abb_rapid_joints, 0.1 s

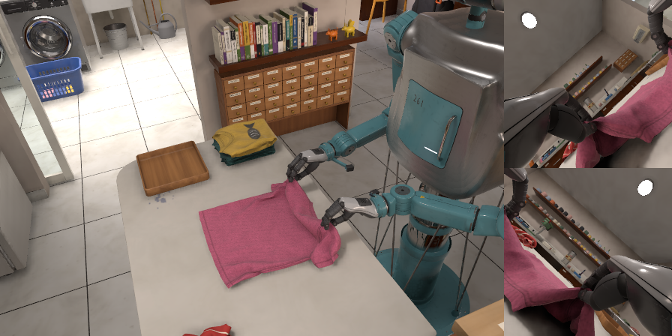R joints -18 5 -5 106 -13 3 15, 444 -193 71, 75 9 -66, 65 9 75, 0, tips 18 45 122, 20 56 126, 5 51 124. L joints 7 17 -57 97 -78 -48 93, 445 36 71, 75 -9 -66, -65 11 -75, 0, tips 16 -45 122, 17 -58 125, 3 -52 123. Torso joints 372. Base. Camera 875 715 899, -24 -75 -61, -93 36 -7
T_ROB_R: MoveAbsJ [-17.8,4.8,-5.1,105.7,-13.3,3.1,14.9], vmax, fine, tool0;
T_ROB_R: g_MoveTo 0.0;
T_ROB_R: Set_thumb [18.1,44.9,122.4];
T_ROB_R: Set_index [20.3,56.3,125.9];
T_ROB_R: Set_middle [4.7,51.2,124.0];
T_ROB_L: MoveAbsJ [7.2,16.9,-56.8,97.0,-78.0,-48.4,92.7], vmax, fine, tool0;
T_ROB_L: g_MoveTo 0.0;
T_ROB_L: Set_thumb [15.9,-45.0,122.3];
T_ROB_L: Set_index [16.8,-57.5,125.1];
T_ROB_L: Set_middle [3.4,-52.0,123.0];
Set_torso [372.1];
Set_base [0.0,0.0,0.0];

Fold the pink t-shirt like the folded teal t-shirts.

T_ROB_R: MoveAbsJ [-16.1,3.7,-5.5,104.0,-13.7,1.0,14.3], vmax, fine, tool0;
T_ROB_R: Set_thumb [18.9,67.0,110.9];
T_ROB_R: Set_index [19.6,34.7,115.8];
T_ROB_R: Set_middle [4.8,45.5,120.8];
T_ROB_L: MoveAbsJ [8.3,15.0,-56.2,94.5,-76.0,-47.9,91.1], vmax, fine, tool0;
T_ROB_L: Set_thumb [18.3,-67.9,110.6];
T_ROB_L: Set_index [19.9,-37.5,116.1];
T_ROB_L: Set_middle [4.3,-46.6,120.4];
Set_base [0.0,-0.2,0.0];
